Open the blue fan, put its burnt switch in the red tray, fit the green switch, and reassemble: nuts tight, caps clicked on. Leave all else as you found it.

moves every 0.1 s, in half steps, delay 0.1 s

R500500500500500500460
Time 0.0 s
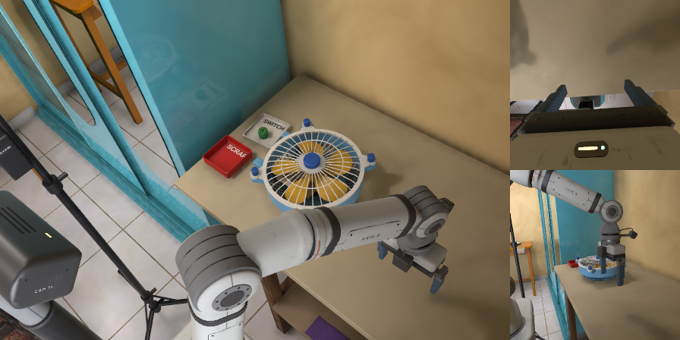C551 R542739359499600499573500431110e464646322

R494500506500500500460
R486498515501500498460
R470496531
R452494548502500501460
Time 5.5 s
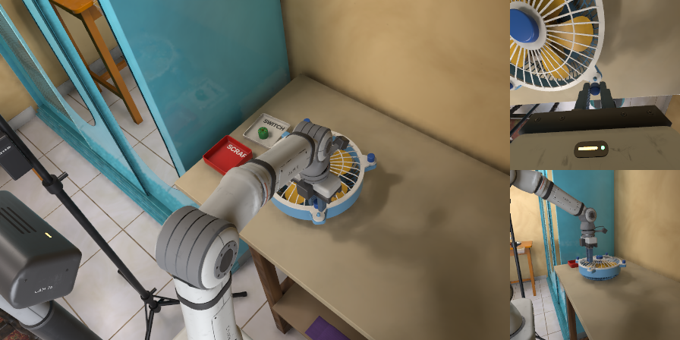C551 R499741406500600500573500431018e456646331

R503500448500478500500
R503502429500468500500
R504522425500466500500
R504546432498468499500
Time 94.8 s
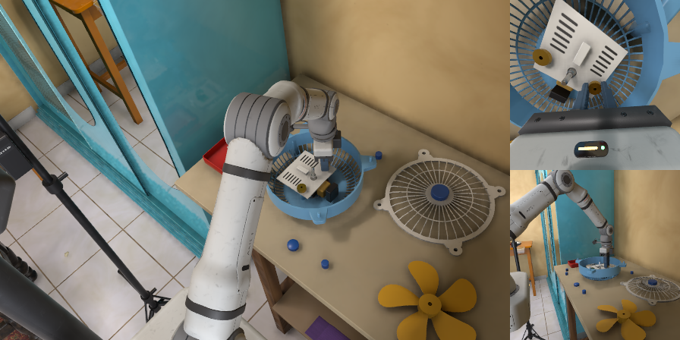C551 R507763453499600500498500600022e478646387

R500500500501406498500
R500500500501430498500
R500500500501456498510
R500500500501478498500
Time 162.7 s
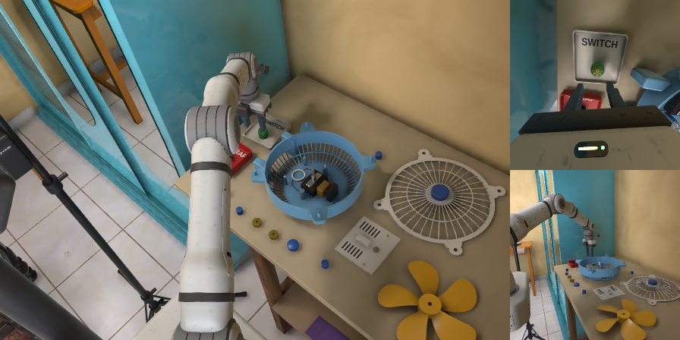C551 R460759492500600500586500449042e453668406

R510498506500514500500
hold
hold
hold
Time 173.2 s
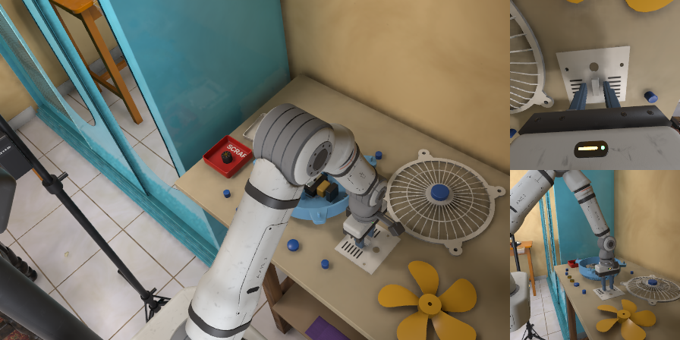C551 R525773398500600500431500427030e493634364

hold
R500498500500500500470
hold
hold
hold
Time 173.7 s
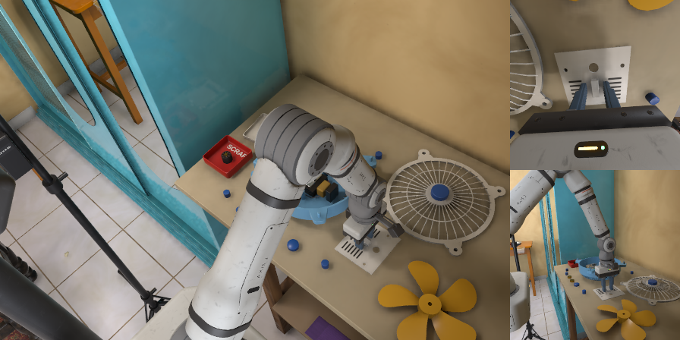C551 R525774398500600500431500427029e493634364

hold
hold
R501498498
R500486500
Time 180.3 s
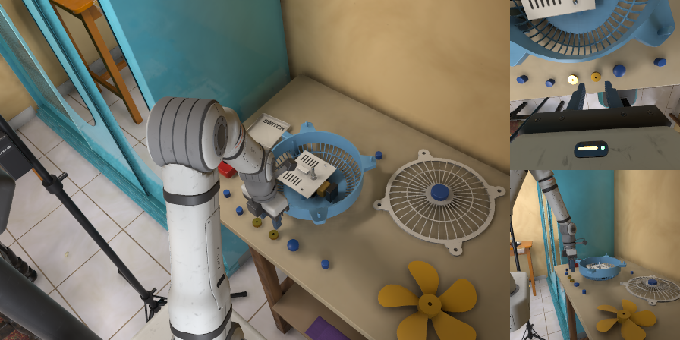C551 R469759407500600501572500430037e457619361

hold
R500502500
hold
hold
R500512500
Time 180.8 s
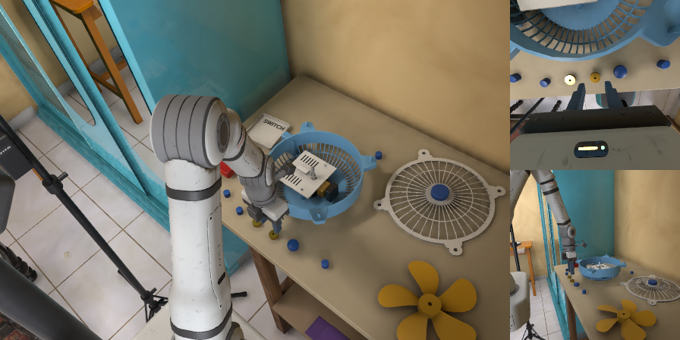C551 R469761407501600500573500431037e458620363

R500528500
R502546501
R503556499
R501550498
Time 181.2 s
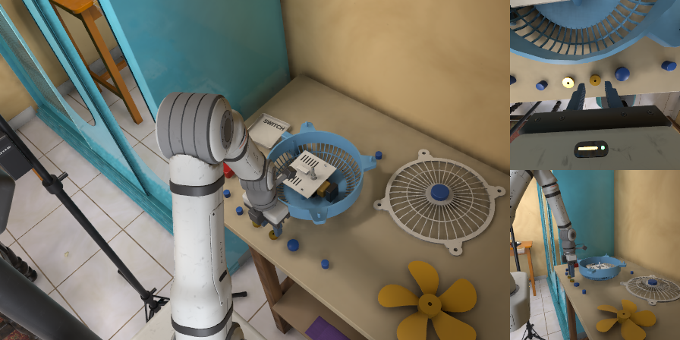C551 R469766407500600500573500431037e459623368

R498534499500500500463
R498516499
hold
hold
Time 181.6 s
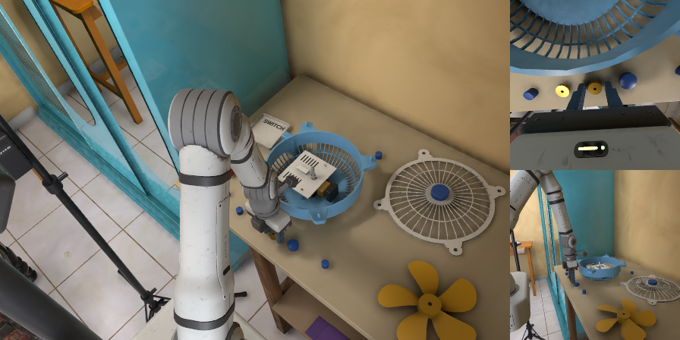C551 R469774407500600500573500431035e460628375

hold
hold
R500498500
R500488500
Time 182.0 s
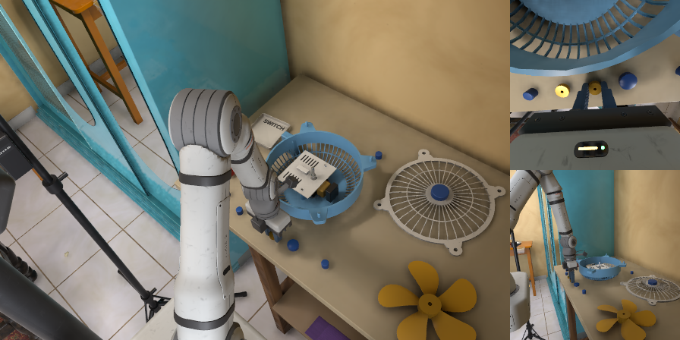C551 R469774407500600500573500431022e460628375

R502472501500498500500
R503444502502494501500
R504422505500488500500
R511406513500472500500
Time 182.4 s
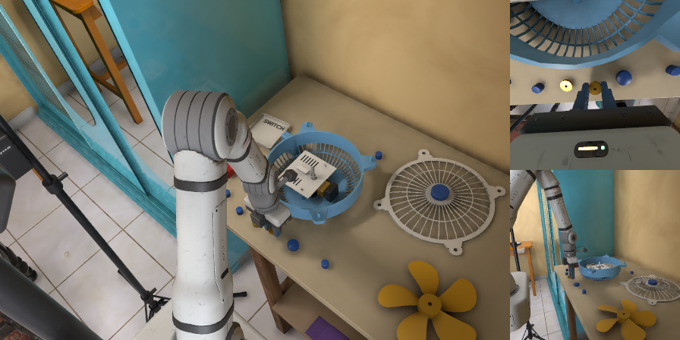C551 R469766407500600501575500434022e459625370

R519406526500454500500
R529422537500434500500
R533446541498420499500
R536468545498414499500
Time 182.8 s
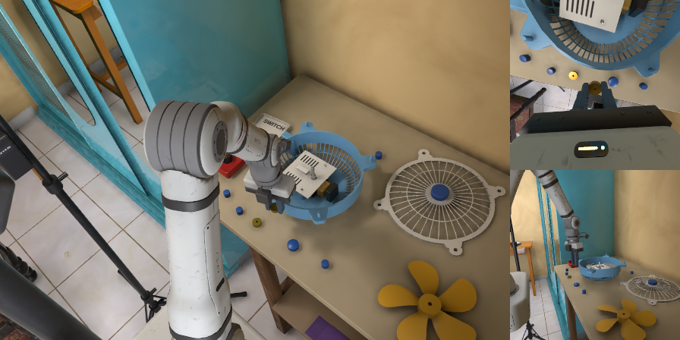C551 R474748413500600501594500466022e458617357

R536484545500414500500
R536494545501414498500
R536500545501414498500
R536500545501412498500
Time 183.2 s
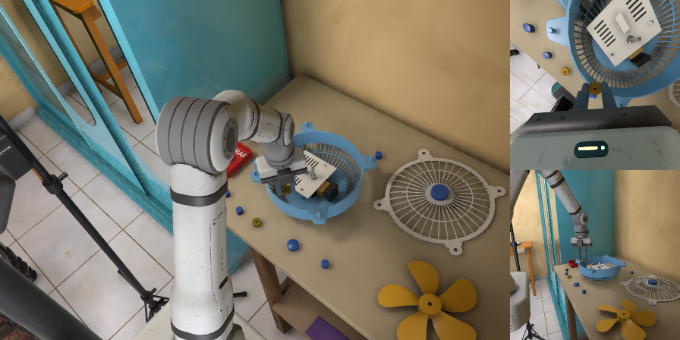C551 R481745422500600500596500528022e461619360

R536500545501412498500
R536500545501412498500
R536500545501414498500
R537500543500414500500
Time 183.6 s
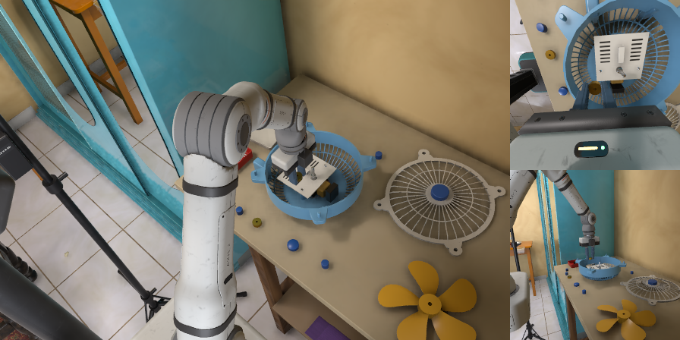C551 R489745432500600500560500580022e465623366

R536498545501414498500
R536498545501412498500
R536500545501412498500
R536502545501414498500
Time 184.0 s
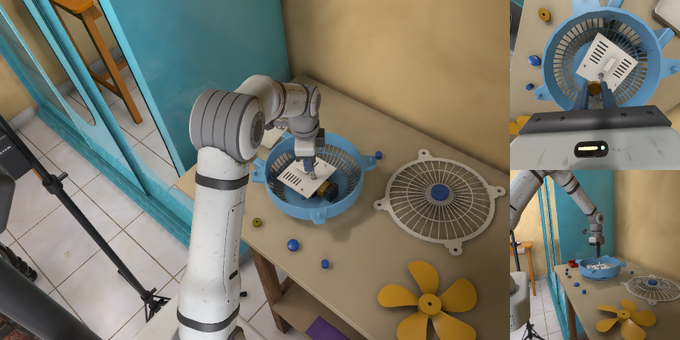C551 R496745440500600500510500600022e469629372

R534506544501414498500
R533510541500418500500
R529514537500428500500
R522518525501450498500
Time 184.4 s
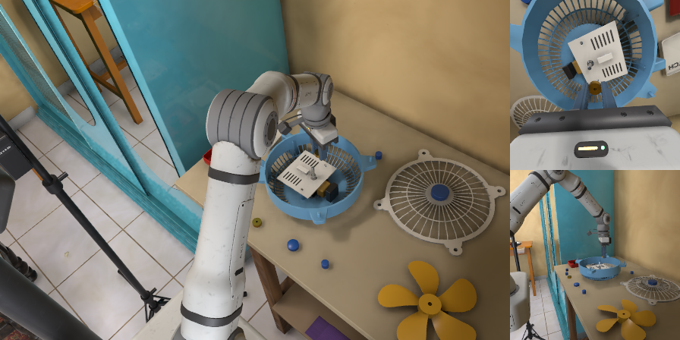C551 R504747450500600500445500583022e473635378

R511518513501472498500
R504512505500488500500
R502504501500496500500
hold
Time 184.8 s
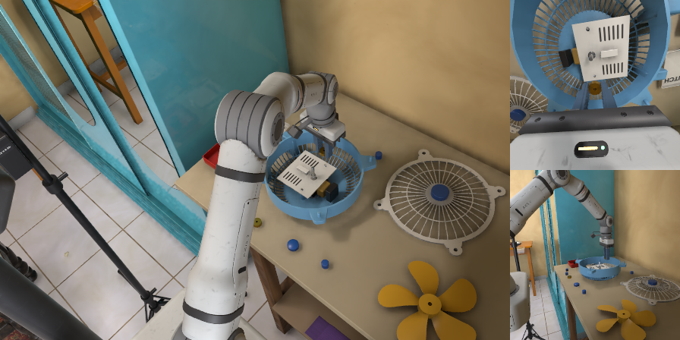C551 R507750453500600500430500571022e475639382

R498498499
hold
hold
R500508500
R500520500
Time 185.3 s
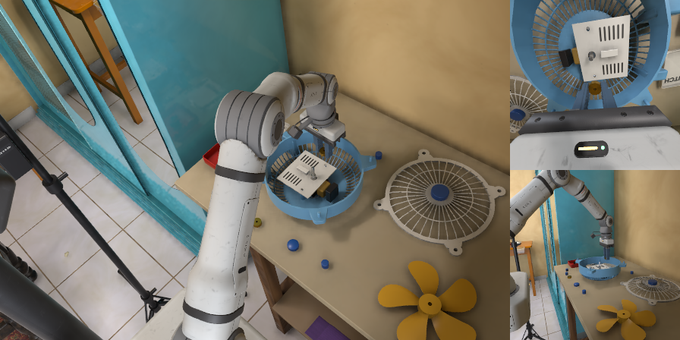C551 R507750453500600500430500571022e475639382

R500536500
R502544501500502500500
R502540501
R502532501
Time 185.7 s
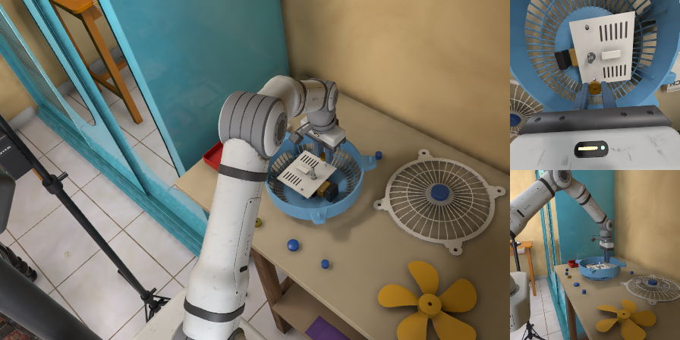C551 R507757453500600500430500572022e477643384

R500524500
R498518499500504500500
R500510500500532500500
R500508500502564501500
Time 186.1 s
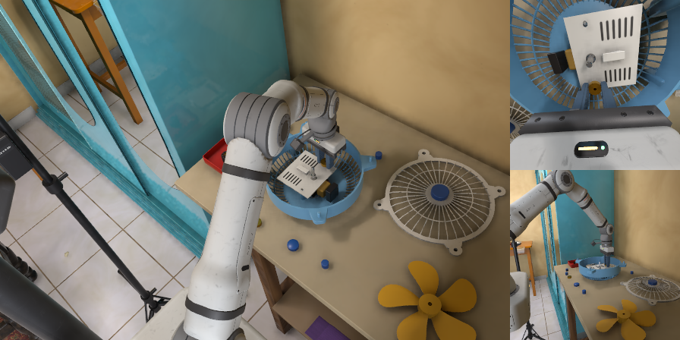C551 R507762453500600500431500573022e477645386

R499508502502590501500
R497508501499606502500
R497508501499612502500
R497508501499614502500
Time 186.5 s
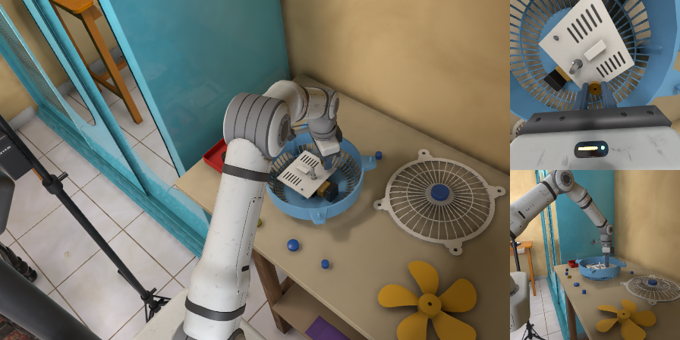C551 R507762453500600500483500599022e478645386

R497508501500614500500
R497508501499614502500
R497508501501614503500
R500508500501614503500
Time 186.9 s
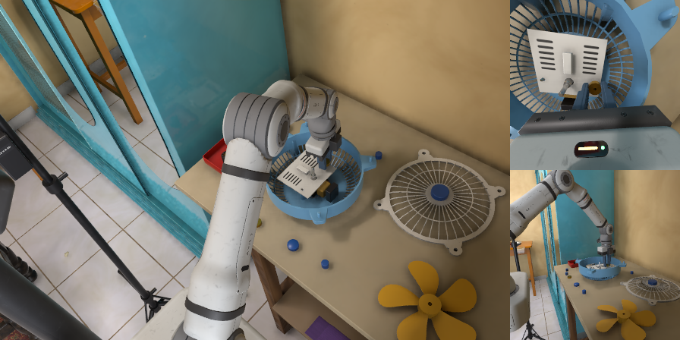C551 R507762453500600500560500580022e477645386

R500508500500614500500
R498508499499614502500
R497508501501614503500
R497508501501616503500
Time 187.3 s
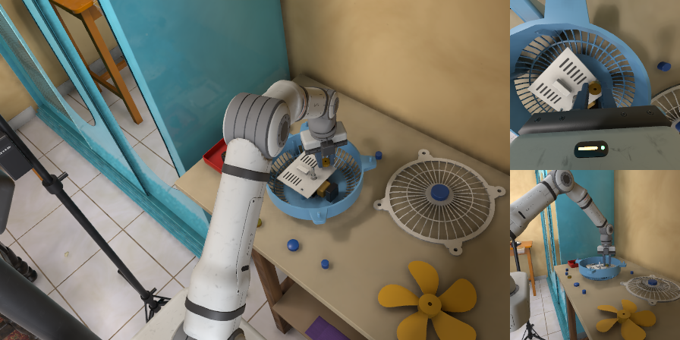C551 R507762453500600500599500511022e477645386

R497508501499616502500
R497508501499614502500
R497508501500614500500
R498508499502614501500
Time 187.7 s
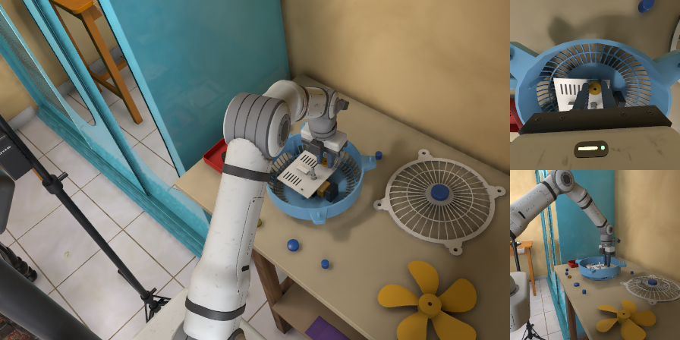C551 R507762453500600500575500434022e477645386

R498508499501614503500
R500508500501614503500
R497508501499614502500
R497508501499614502500
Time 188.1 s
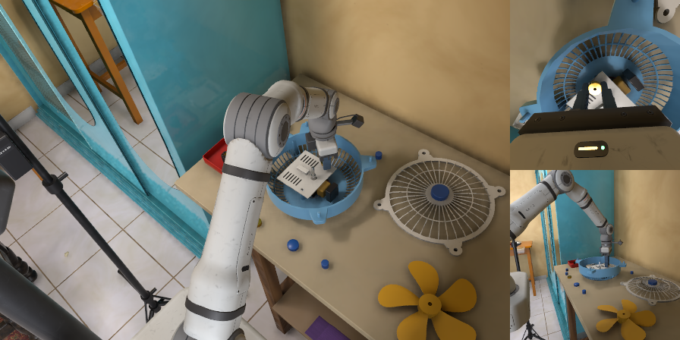C551 R507762453500600500504500400022e478645386

R497508501501614503500
R500508500502616501500
R497508501500616500500
R497508501499612502500
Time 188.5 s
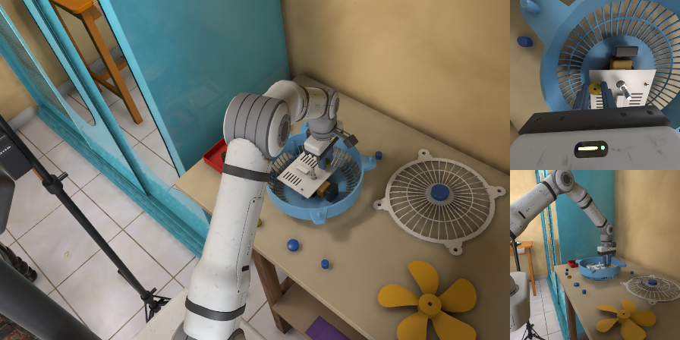C551 R507762453500600500437500422022e478645386

R497508501501600503500
R500508500502582501500
R498508499500550500500
R497508501
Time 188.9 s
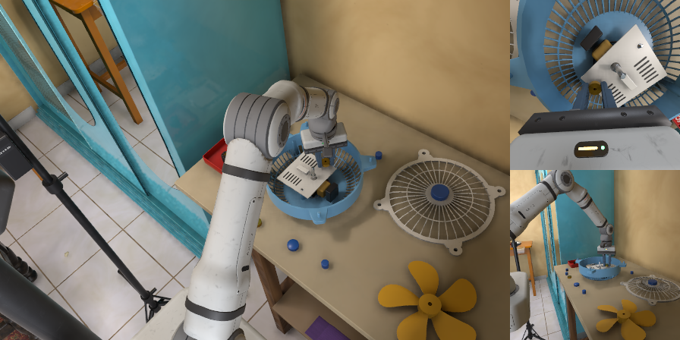C551 R507762453500600501400500493022e478645386

hold
hold
R497504501
R497502501
R496504500
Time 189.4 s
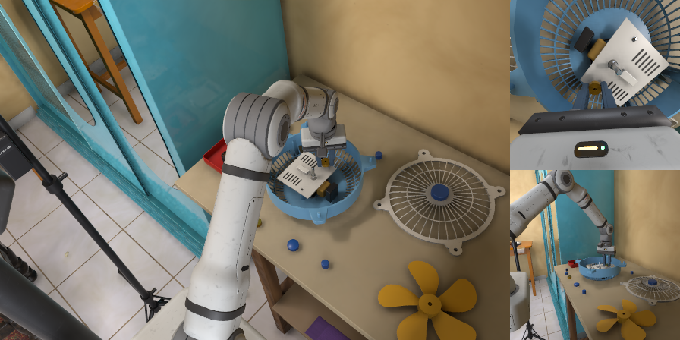C551 R507762453500600500400500501022e477645386

R496508500
hold
hold
R499508502
hold
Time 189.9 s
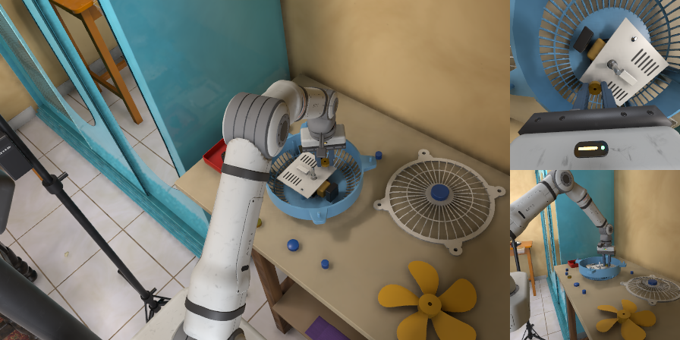C551 R507762453501600500400501501022e477645386

hold
R496506502
R496506500
R498506496
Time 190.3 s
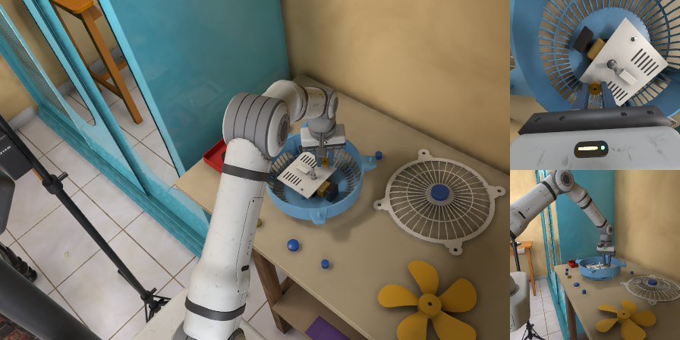C551 R507762453500600500400500501022e477645387

R500506496
R502506497
R503504502
R501498505
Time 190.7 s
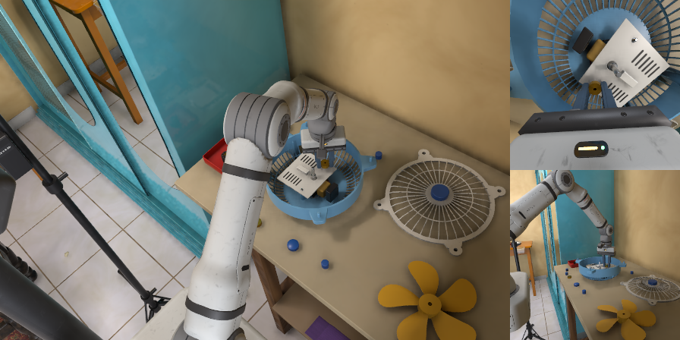C551 R507763453500600500400500501022e477645386

R500498504
R496498502
R496498500
R497498498
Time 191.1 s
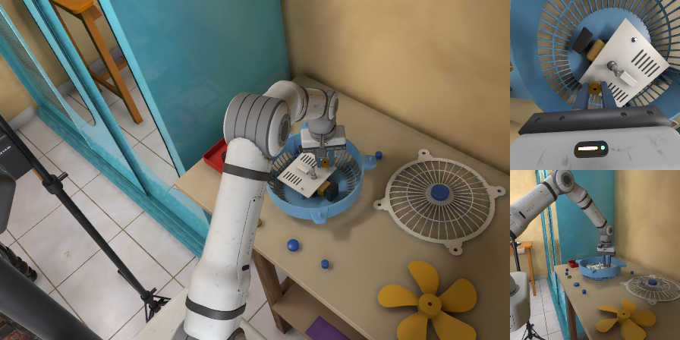C551 R507763453500600500400500501022e477646387

R499498497
R502498497
R503498499
R503498502
R501500503
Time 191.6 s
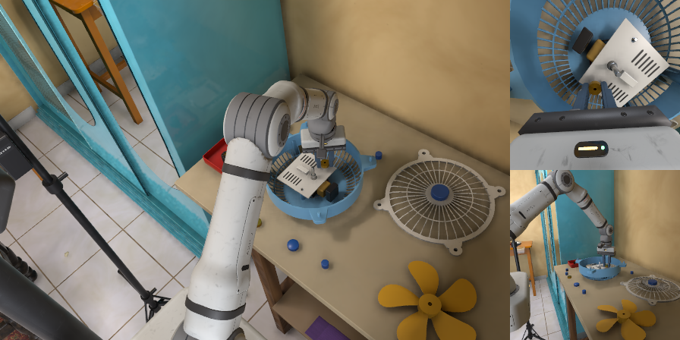C551 R507763453500600500400500501022e477646387

R500500500
hold
hold
R500500500500500500510
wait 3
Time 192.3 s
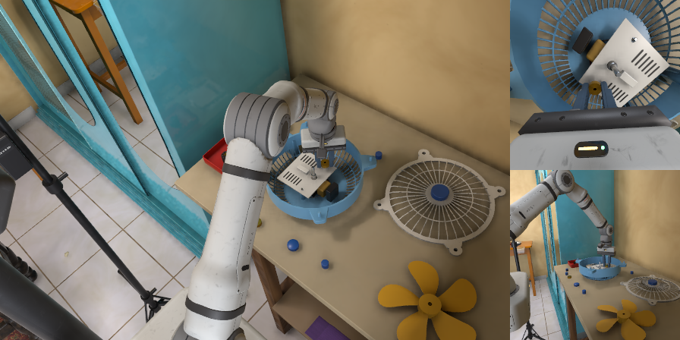C551 R507763453500600500400500501025e477646387

R498500499
hold
hold
R500498500
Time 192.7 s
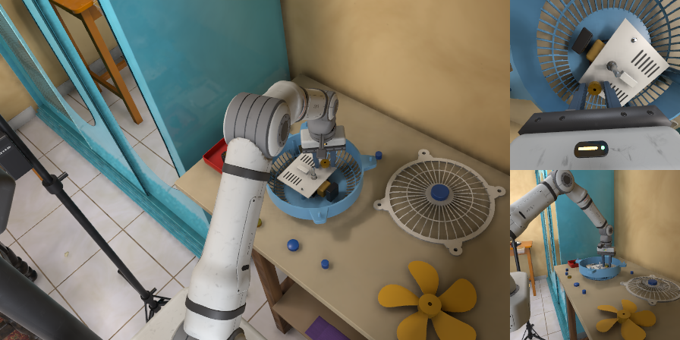C551 R506763453500600500400500501032e477646387

R500498500500484500500
R500498500500454500500
R500500500500422500500
R500500500500402500500
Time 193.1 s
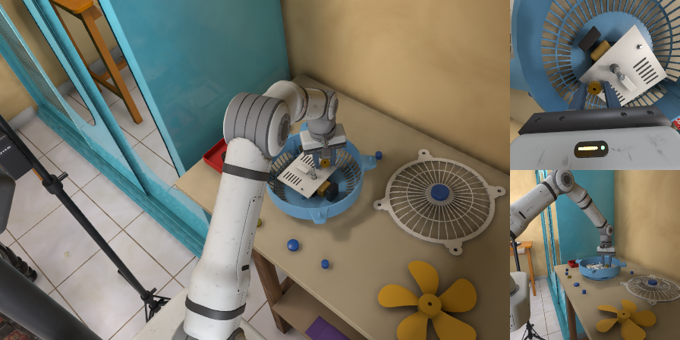C551 R506763453500600500402500479032e477646387

R500500500501392498500
R500498500501388498500
R498498499500386500500
R500500500498386499500
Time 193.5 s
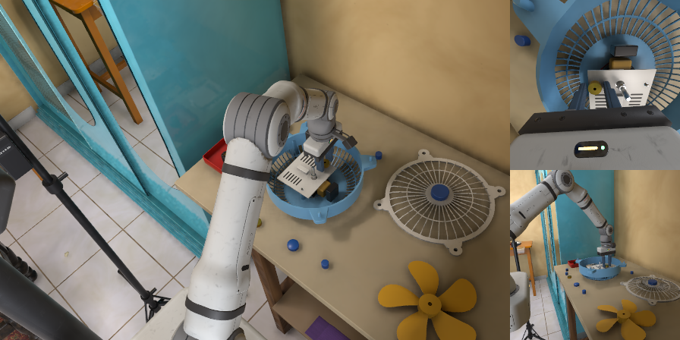C551 R506763453500600500446500416032e477645387

R501500498499386497500
R500500500501388498500
R500500500500388500500
R500500500498388499500
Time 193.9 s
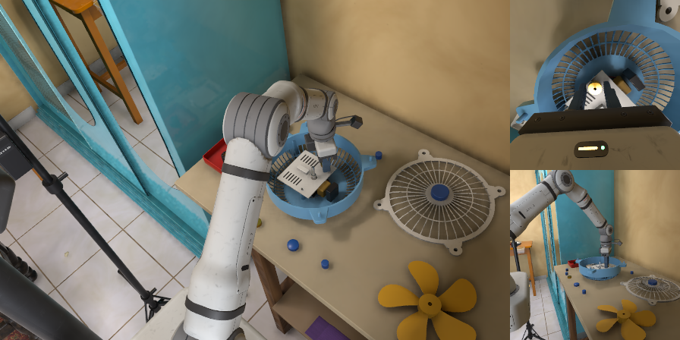C551 R506763453500600501524501403032e477645387

R500500500498386499500
R498498499500386500500
R501500498500388500500
R500500500501388498500
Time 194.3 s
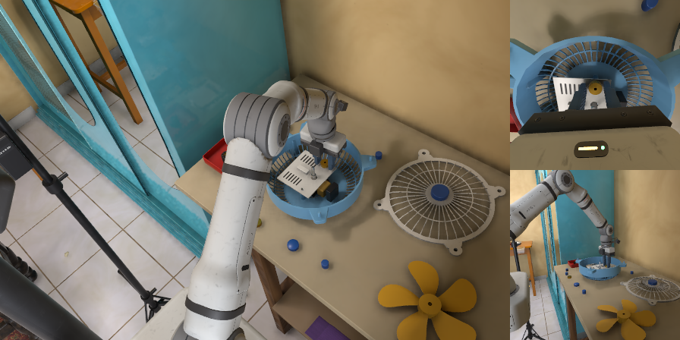C551 R506763453500600500588500452032e477646387

R500500500501386498500
R498498499500386500500
R500498500498388499500
R500500500499388497500
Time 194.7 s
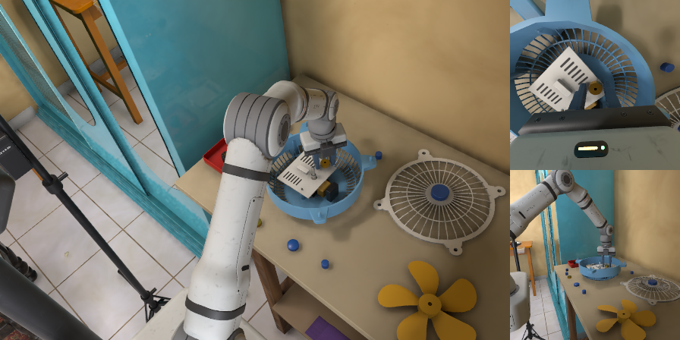C551 R506763453499600500595501531032e477645387

R500500500501386498500
R500500500500386500500
R500500500500388500500
R500500500501388498500
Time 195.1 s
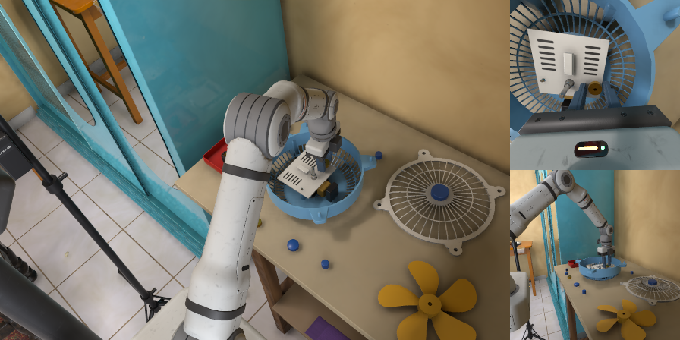C551 R507763453500600500542500591032e477646387

R500498500501386498500
R501498498501386498500
R500500500500394500500
R500500500498408499500
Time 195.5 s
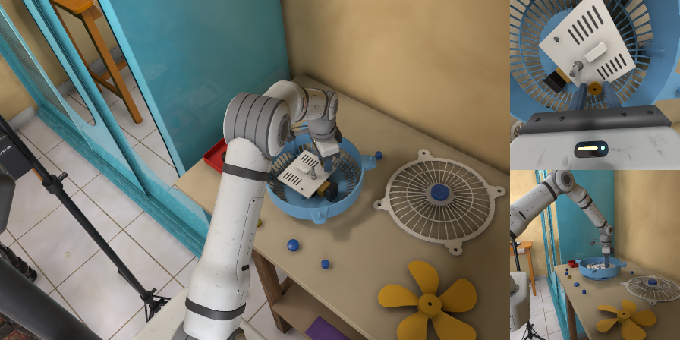C551 R507763453500600500462500593032e477645387

R500500500501434498500
R498500499500468500500
R499498497500492500500
R500500500
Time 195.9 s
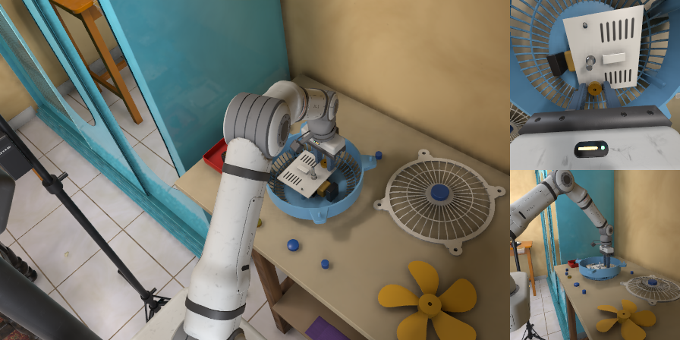C551 R506763453500600500430500571032e477646387

R500500500500502500468
hold
hold
hold
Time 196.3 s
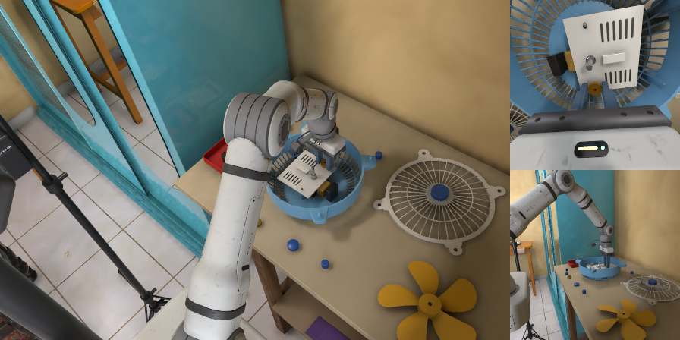C551 R507763453500600500430500572023e477646387

hold
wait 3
R500498500500530500500
R500498500500564500500
R500498500500588500500
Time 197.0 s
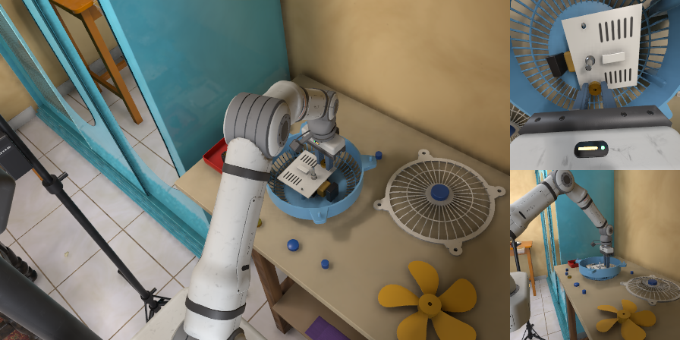C551 R507763453500600500436500577022e477646387

R500498500502600501500
R500498500502608501500
R500498500502610501500
R500498500502610501500
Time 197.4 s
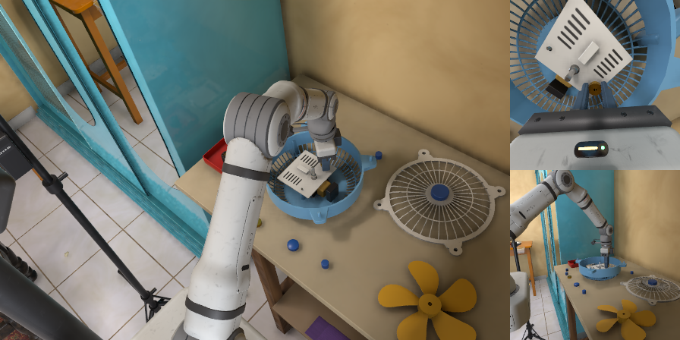C551 R507763453500600500501500600022e477646387

R500498500501610503500
R500498500501610503500
R500498500502610501500
R498498499502608501500
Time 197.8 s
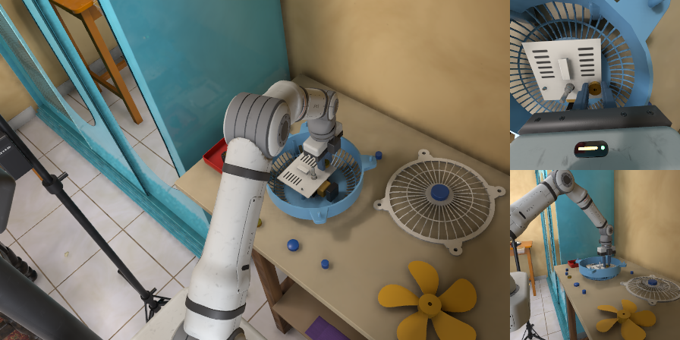C551 R507763453500600500572500569022e477646387

R498498499502608501500
R498498499502610501500
R498498499501610503500
R498498499501610503500
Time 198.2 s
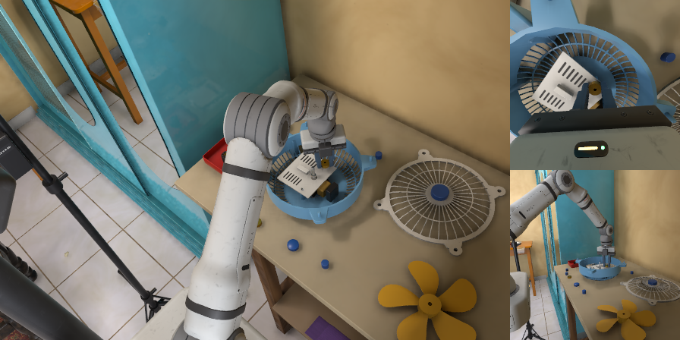C551 R507763453500600500600500497022e477646387

R498498499501610503500
R498498499501608503500
R498498499501608503500
R498498499502610501500
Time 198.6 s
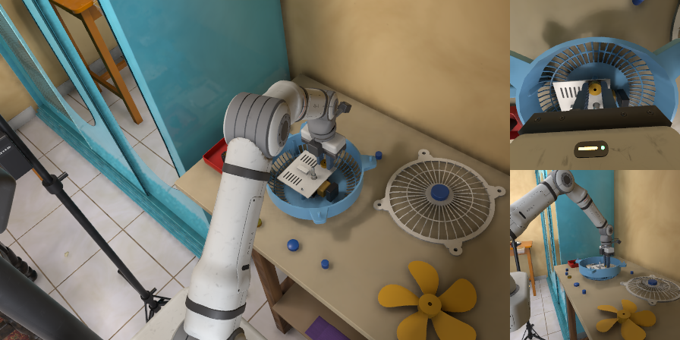C551 R507763453501600500568499427022e477646387

R498498499502610501500
R498498499502610501500
R497498501502610501500
R497498501503610502500
